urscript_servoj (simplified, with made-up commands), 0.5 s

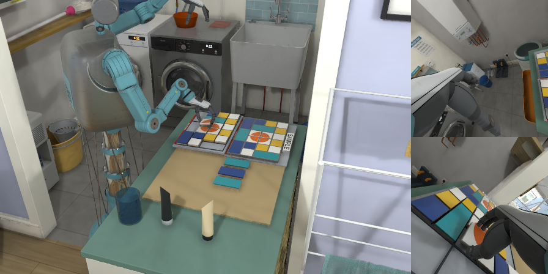R joints 15 5 -31 103 -36 -98 65, 455 -200 60, 10 -16 -98, 70 -69 19, 49, tips 15 15 124, 21 78 125, 4 78 125. L joints 103 9 -55 73 55 -108 49, 538 62 497, 0 0 -100, -100 0 0, 96, tips 15 12 123, 21 -106 124, 4 -106 125. Torso joints 497. Base. Camera -360 -1849 1084, 38 77 -52, 89 -45 -1
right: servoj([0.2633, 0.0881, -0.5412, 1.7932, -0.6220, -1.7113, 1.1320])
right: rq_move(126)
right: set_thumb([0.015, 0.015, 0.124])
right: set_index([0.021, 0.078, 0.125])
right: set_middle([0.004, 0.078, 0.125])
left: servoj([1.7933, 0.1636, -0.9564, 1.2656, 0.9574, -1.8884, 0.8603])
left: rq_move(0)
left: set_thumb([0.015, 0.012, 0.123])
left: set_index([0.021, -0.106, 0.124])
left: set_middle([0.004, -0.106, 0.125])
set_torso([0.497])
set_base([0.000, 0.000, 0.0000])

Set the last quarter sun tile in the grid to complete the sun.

right: servoj([0.2510, 0.0872, -0.5425, 1.7652, -0.6264, -1.6808, 1.1556])
right: rq_move(166)
right: set_thumb([0.016, 0.031, 0.122])
right: set_index([0.021, 0.068, 0.124])
right: set_middle([0.004, 0.072, 0.124])
